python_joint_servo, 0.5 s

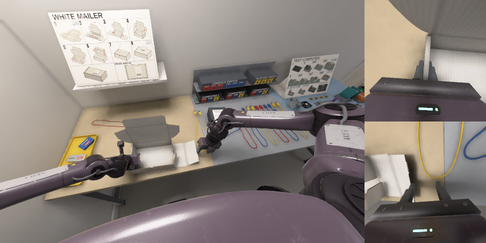R joints 72 59 -104 109 -55 -10 140, 392 -202 30, 2 21 -98, -8 -97 -21, 54. L joints 64 58 -109 114 -20 -48 112, 454 189 22, 55 -4 -83, -8 -100 -1, 9. Torso joints 832. Base. Camera 127 -21 687, 61 -14 -78, -22 -98 0
right.servo_j([1.260, 1.027, -1.809, 1.906, -0.963, -0.181, 2.441])
right.gripper.move(0.054)
left.servo_j([1.119, 1.014, -1.908, 1.996, -0.354, -0.839, 1.959])
left.gripper.move(0.009)
torso.move(0.832)
base.move(0.000, 0.000, 0.000)

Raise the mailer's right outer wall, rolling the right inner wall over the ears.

right.servo_j([1.246, 1.136, -1.786, 1.970, -0.716, -0.028, 2.333])
right.gripper.move(0.056)
left.servo_j([1.106, 1.002, -1.948, 1.982, -0.243, -0.848, 1.892])
left.gripper.move(0.008)
base.move(0.000, 0.000, 0.001)
